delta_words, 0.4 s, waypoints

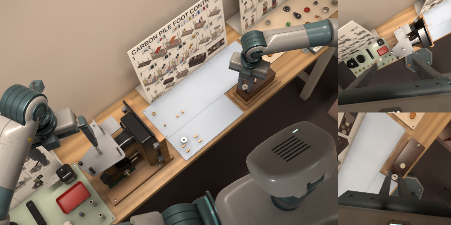R 183 1183 674, 0 100 0, 91 0 -42, 22. L -338 861 321, 0 100 0, 94 0 33, 128. Base. Camera 1260, -8 90 44, 100 9 0

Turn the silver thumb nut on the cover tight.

R down 1 cw 57 close 22 L right 0 tipaway 0 B500500500
